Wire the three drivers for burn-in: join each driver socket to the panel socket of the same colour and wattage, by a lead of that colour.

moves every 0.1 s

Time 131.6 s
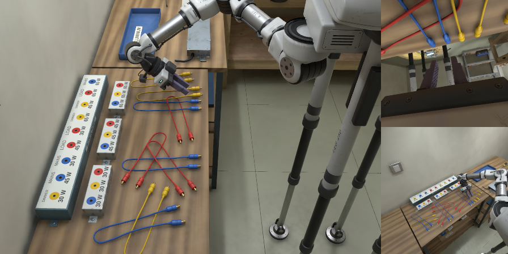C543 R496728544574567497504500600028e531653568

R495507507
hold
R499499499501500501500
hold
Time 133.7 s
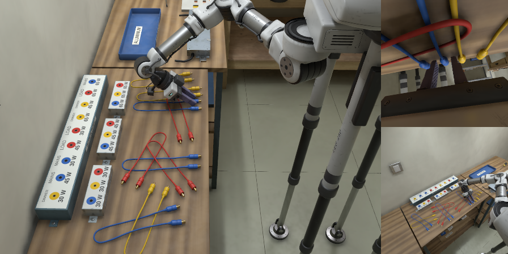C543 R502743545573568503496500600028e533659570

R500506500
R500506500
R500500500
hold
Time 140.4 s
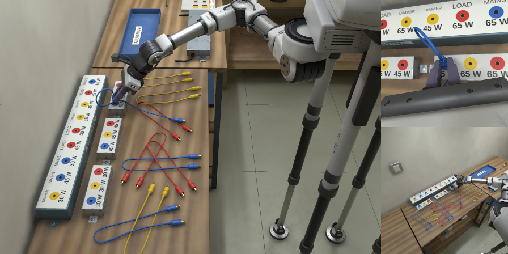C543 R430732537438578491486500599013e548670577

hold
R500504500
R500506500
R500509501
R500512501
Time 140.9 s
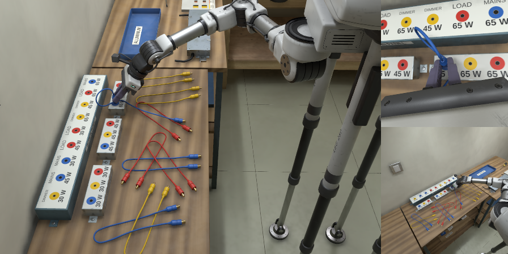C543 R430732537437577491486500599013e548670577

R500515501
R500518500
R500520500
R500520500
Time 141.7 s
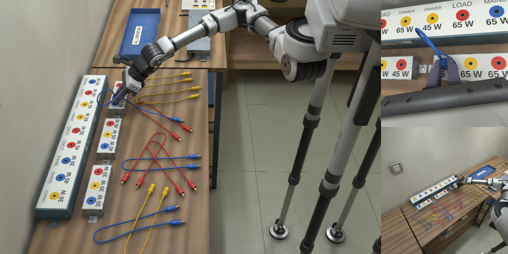C543 R430733537436576491486499599013e548672577

R500502500
R500498500
R500497500
hold
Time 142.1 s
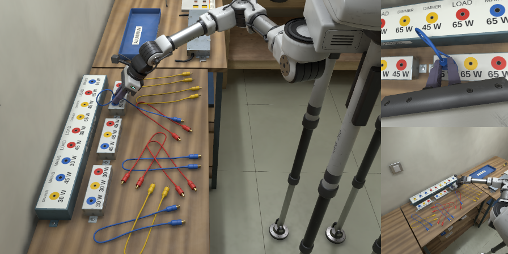C543 R430733537438578491486500599013e547670577

hold
R500499500
hold
hold
hold
R500500500
hold
hold
hold
R500500500500500500515
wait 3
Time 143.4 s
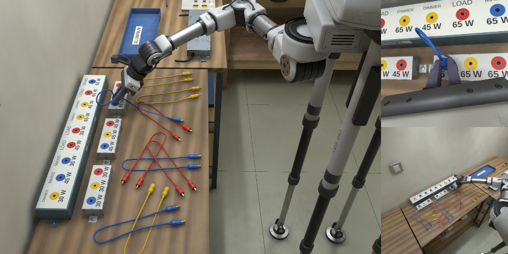C543 R430733537438578491486500599018e547670577

hold
hold
hold
hold
R509487502
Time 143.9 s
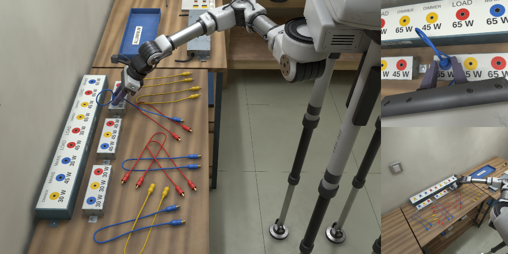C543 R430733537438578491486500599028e547670577

R520474503
R533465502500500501500
R540468499499501498500
R540480495499502488500
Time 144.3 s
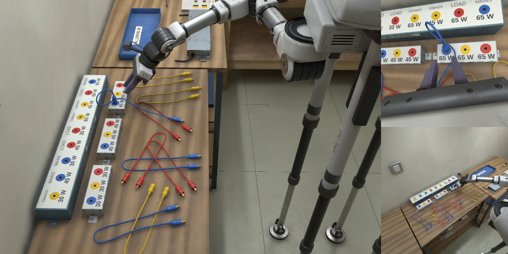C543 R443720537440579492487501599028e558662580

R536494491498502476500
R531505488498502469500e476476491
R528509489498503466500
R526511489499504466500
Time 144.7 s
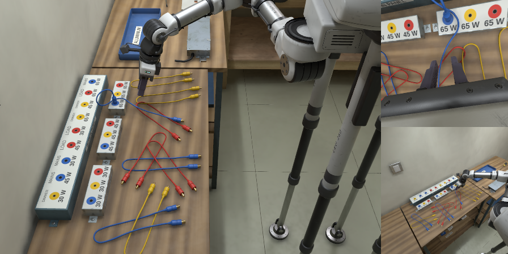C543 R456722533476597491493508599028e552652577

R524510489499504466500
R523510490500504466500
R522509490501504466500
R523509490502504467500
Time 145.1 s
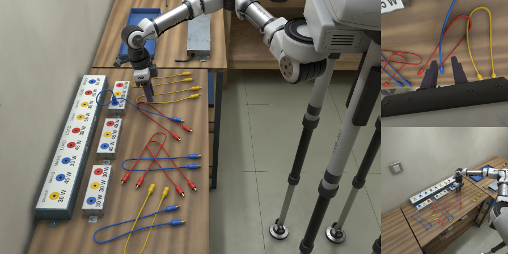C543 R465726528522597490503509600028e535650570

R523508490502503467500
R523508490502503467500
R523509489503503468500
R525514487503502472500
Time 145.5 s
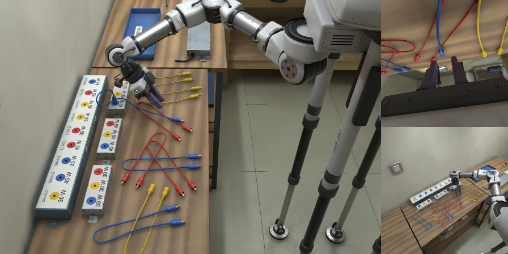C543 R474729524562578491511503599028e520656561

R524516487503501479500
R516512491502501488500
hold
R501500500
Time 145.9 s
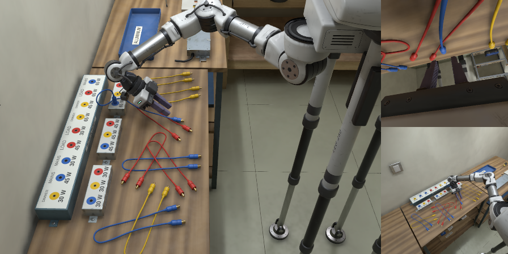C543 R480733521573568491512500599028e515662557

hold
R500500500
R504505499500502500500
R513512497500505500500
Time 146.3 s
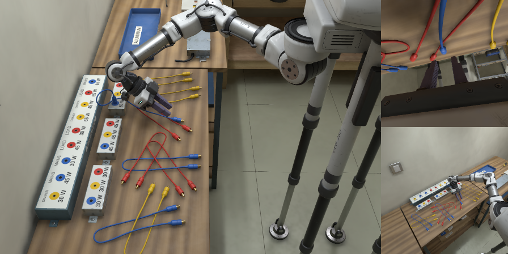C543 R481734520572568490514500599028e516663558

R517518497500506500500
R515520498499504500500
R509519499500502500500
R505516499500501500500e500504500
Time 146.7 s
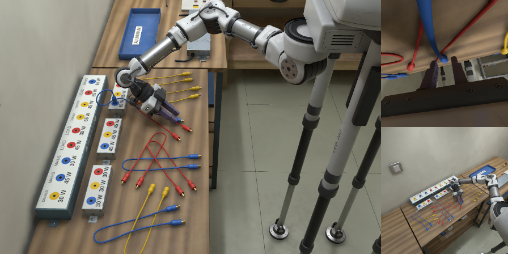C543 R486742520572568486519500598028e520666561

R502511499e499503499
R501505500
hold
hold
R500502501500500500472
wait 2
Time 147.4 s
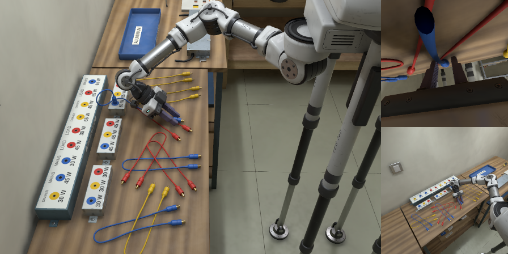C543 R486743519572568486519500598028e519667561

hold
hold
R501502500
hold
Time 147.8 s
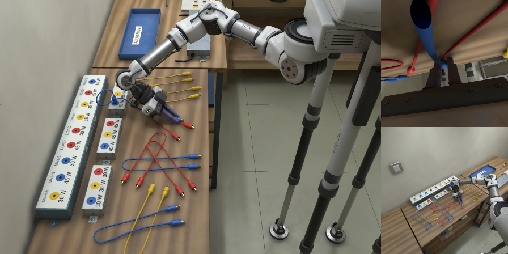C543 R486743520572568486519500598014e519667561

hold
R497490502
R492477505500500501500
R485464508500500505500
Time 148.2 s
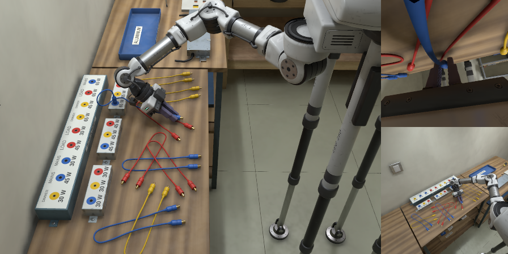C543 R485740520571569486519500598014e520665561

R480459511501500511500
R472456515501499518500
R464457518501498524500e516462507
R457462522502498527500
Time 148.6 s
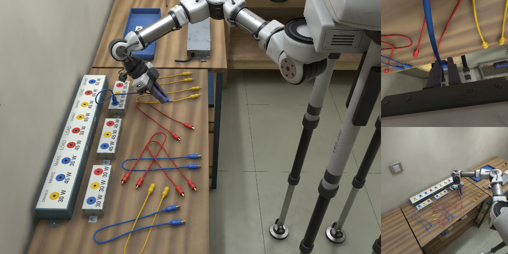C543 R474723526554583488517503598014e524652563

R453469524502498529500
R450479526502498530500
R448488527503498530500
R447495528503498530500
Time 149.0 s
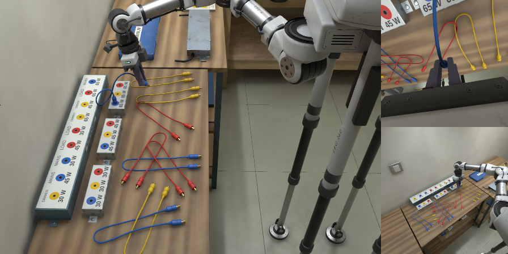C543 R457713535522597492513506599014e530645566

R446499527503498530500
R445500529504498531500
R443500529504498531500e508509507
R442501530504498530500
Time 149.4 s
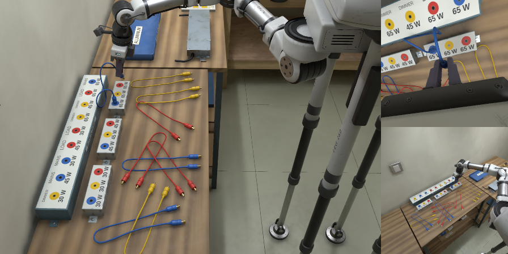C543 R433712548476597498507504600014e534648569

R441502531504498529500
R445507529504499526500
R451514526503499521500
R464523518502499513500
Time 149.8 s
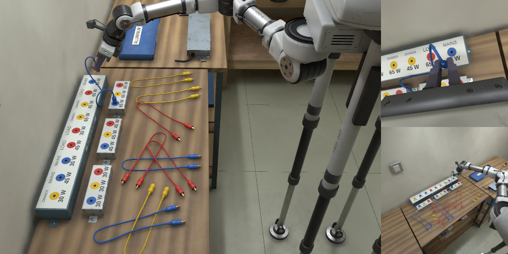C543 R411713560444583501504501600014e533657570

R477527512
R489520505501500502500
R496509502
hold
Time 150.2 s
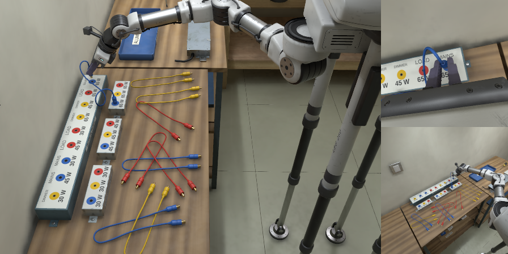C543 R405721564440580502504500600014e529663568

hold
R501506501
R501511502501500500500
R500513502
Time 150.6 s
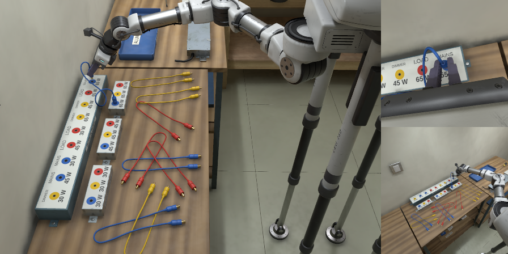C543 R405723564440580503504499600014e529664568

R500510501
R500508500
R500506500
R500506499
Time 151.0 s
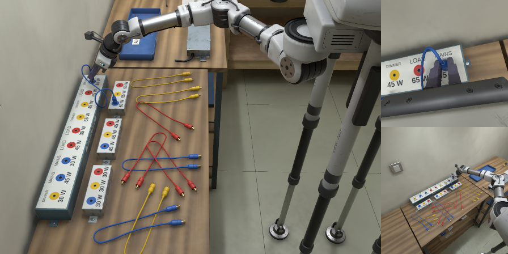C543 R405726564440580503504499600014e529665568

R500507500
hold
hold
R500503500
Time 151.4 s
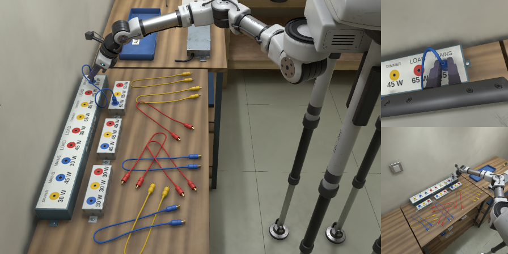C543 R405726564439579503504499600014e529665568

R500500499
R499499499
R498499499
R498501499
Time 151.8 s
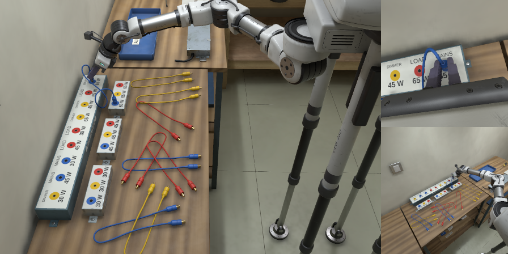C543 R404725564440580503504499600014e529665568

R499504499
R500506500
R500506500
hold
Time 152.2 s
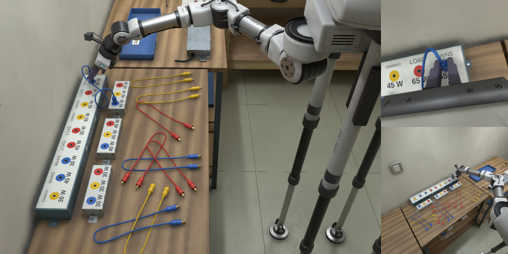C543 R404726564439580503504499600014e528666567

R500505500
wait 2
R500508500
R500511500
R500513500
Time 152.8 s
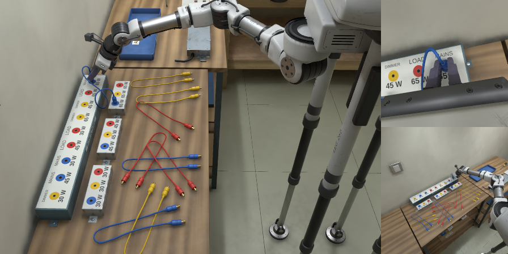C543 R404727564439579503504499600014e528666568

R500515500
R500517500
R500520500
R500522500
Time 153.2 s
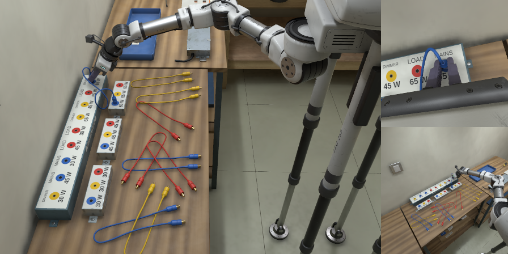C543 R404728564438579503504499600014e529667568

R500521499
hold
hold
R500515500
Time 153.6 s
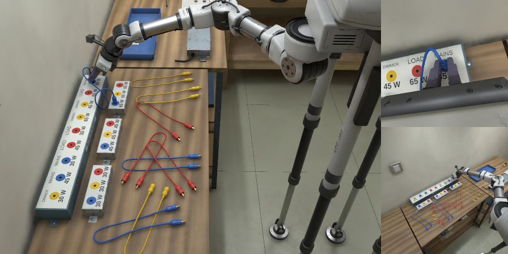C543 R404728564438578503504499600014e529668568

R500509500
R500504500
R500500499
R500499499
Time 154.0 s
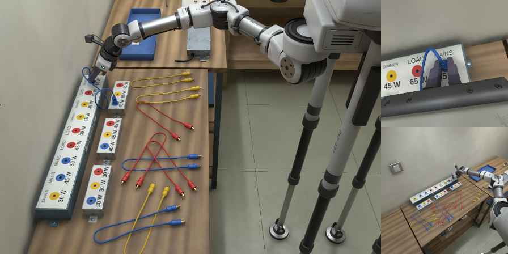C543 R404728564439579503504499600014e529667568

hold
hold
R500499500500500499514
hold
hold
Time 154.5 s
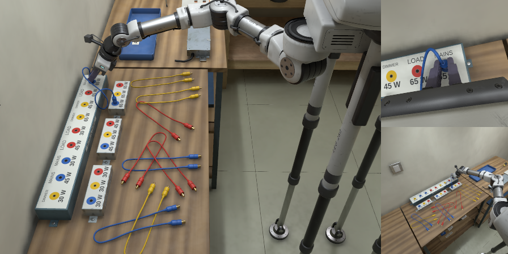C543 R404728564440580503504499600014e528666567

hold
hold
hold
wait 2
R509489500
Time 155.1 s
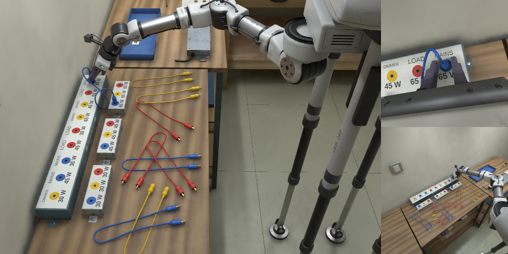C543 R404728564440580503504499600028e528666567

R518476499
R527463500
R531458499499500500500
R534454500498503500500
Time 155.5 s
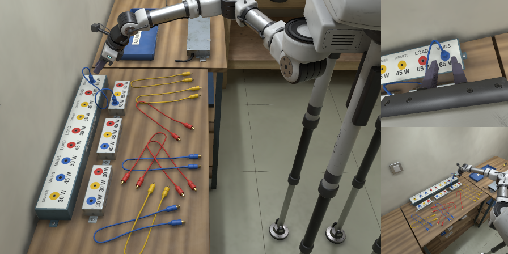C543 R414715564440580503504499600028e538658572

R535455500497506498500
R529465502494515496500
R521477503491524495500
R515485503490530495500
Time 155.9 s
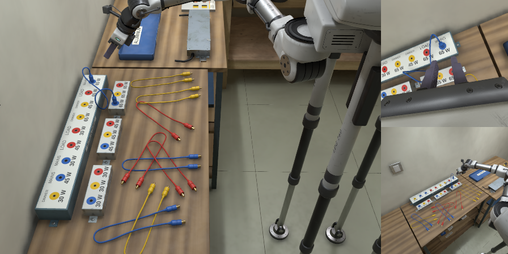C543 R426701564444583508523506597028e547646574

R514487504490531495500
R514488505491531496500
R514489506492531497500
R514491505493531498500
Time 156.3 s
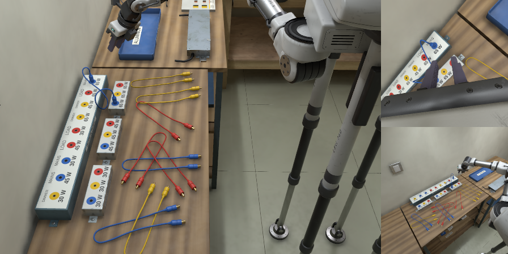C543 R431696566455587520562515577028e546638572

R514493505493532499500e497495497
R515495505494532500500e499504501
R516497505495532501500e499502500
R516500505496532502500
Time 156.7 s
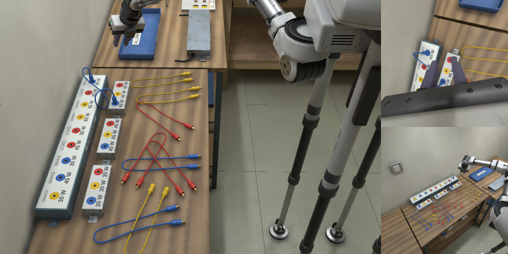C543 R438694568466589529589521541028e545637571

R515501505496532503500
R515503505497532504500e497508502
R515503505497532504500e497511503
R515505505498532505500
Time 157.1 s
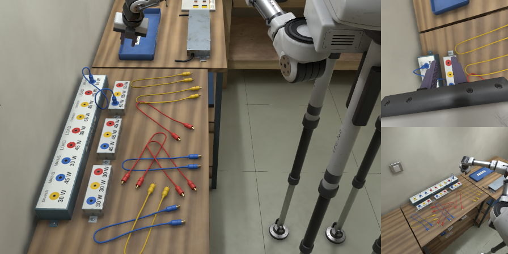C543 R444695570476589538596527498028e544638571

R514504505499532505500
R514505504499532506500
R513505504499532506500
R513506504500532507500
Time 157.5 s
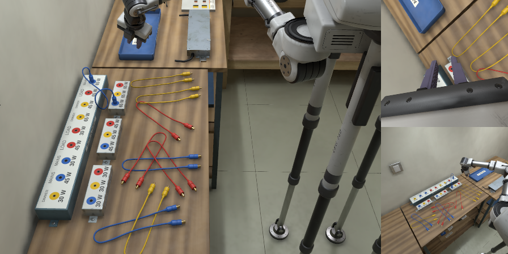C543 R449697572488589545583534456028e543637570

R513506503501531507500
R513506503502531508500
R512506503502531508500
R512507504502531509500
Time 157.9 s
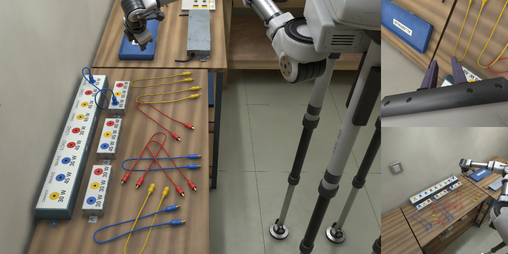C543 R455699573498587549553543426028e541638570

R512507503502531509500
R513506503503531509500
R512506502504531509500
R512507503504531509500e496500498
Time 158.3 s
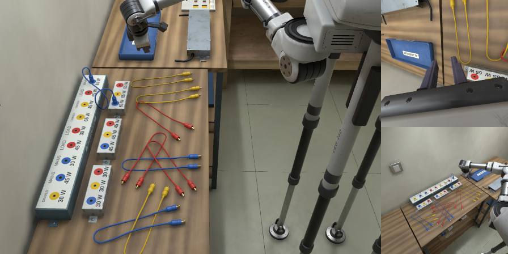C543 R460702574509586551511550414028e540639569

R512507503504531509500e496500498
R513506503505531509500e498503500
R513506502506530509500
R512506502506530509500
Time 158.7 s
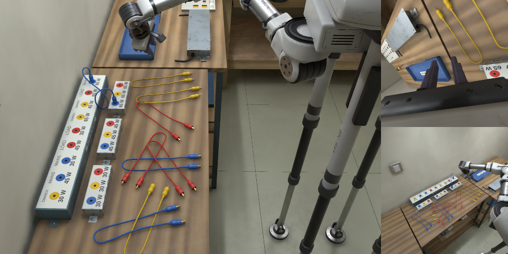C543 R464704575519584550473554420028e538640569

R512506502506530509500
R512507502507531509500
R512508502507531509500
R512508502508530508500e498495497
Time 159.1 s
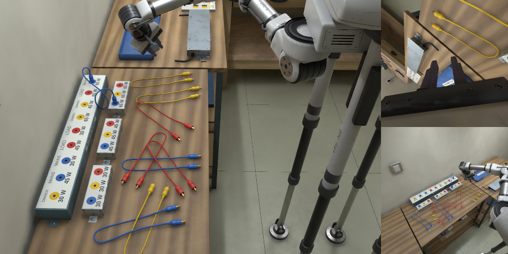C543 R470707576530583547433554449028e538642569

R513508502508530508500e497493496
R512507501509530507500
R512508501509530507500
R511509502510530506500e496501498
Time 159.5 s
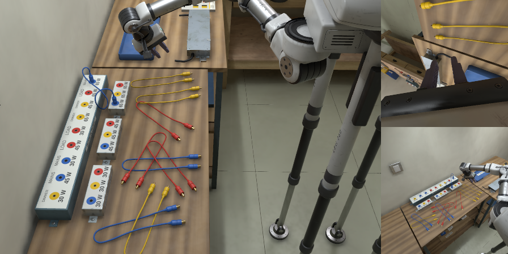C543 R475710576541581542414549488028e536642568

R511510502510530506500
R511510501511530506500
R511511500511530505500e494498496
R511511501512530504500e493495494
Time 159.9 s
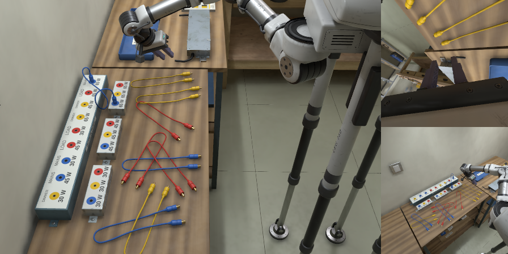C543 R479715577550579534414541531028e535642568

R511510501513530503500
R511513500513529503500
R510514500514529502500
R510514500515529501500
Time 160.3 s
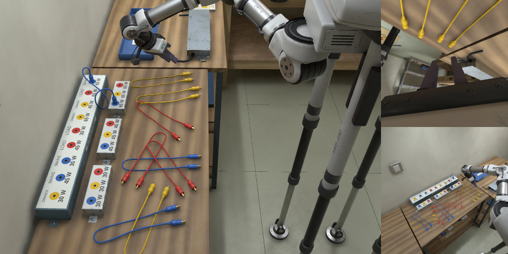C543 R483720577560576526434528570028e532644567

R510515500515528500500
R510516501516528500500e490505495
R510518501516527499500e489505494
R510521501515523499500
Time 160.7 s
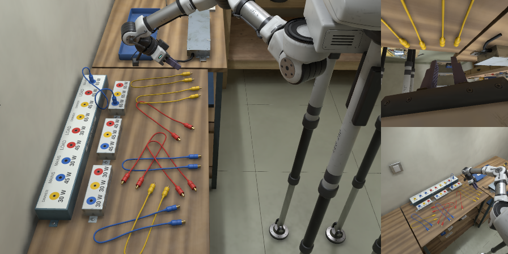C543 R487726577569571516467510594028e529647565

R511525501511517498500e491509496
R508518502507510499500e493503496
R503507501
hold
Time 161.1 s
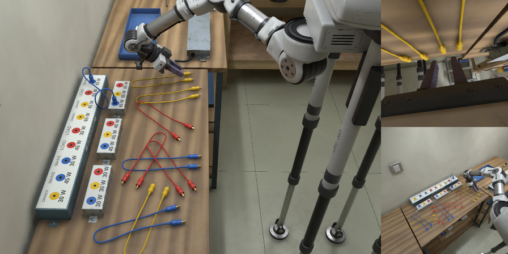C543 R490733578572568512484500599028e526649564

hold
hold
R509508501e501496500
R516516502e502494500
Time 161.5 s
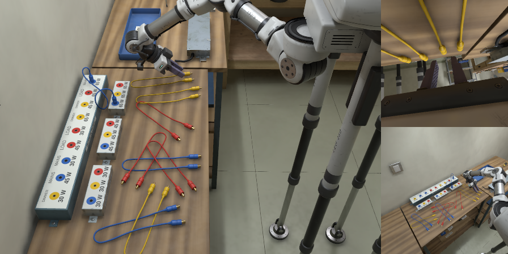C543 R493735578572568512483500599028e526648564

R517521502e500496499
R511519502e498501499
R506517501e497505499
R503514501e496506499
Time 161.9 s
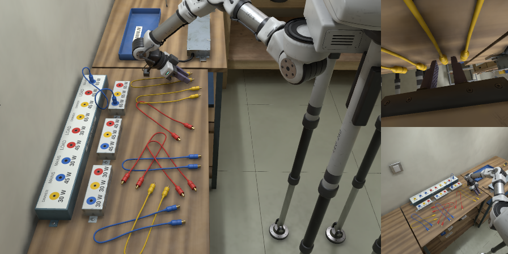C543 R497743578572568512484500599028e526648564

R501508500e499504500
Re499502500
hold
hold
hold
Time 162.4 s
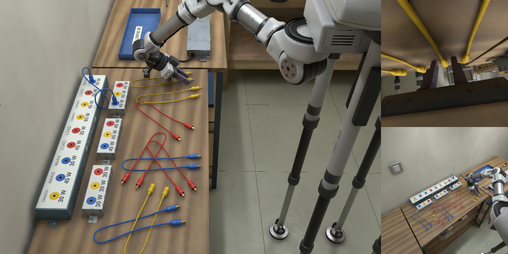C543 R497743579572568512484500599028e525649563

R500502500500500500472
hold
hold
hold
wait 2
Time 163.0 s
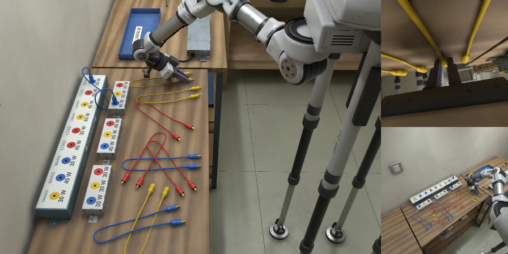C543 R497743578572568512484500599013e525649563

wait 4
R496489498
R491475495499500502500
R484465491492502508500
R480466488485505514500
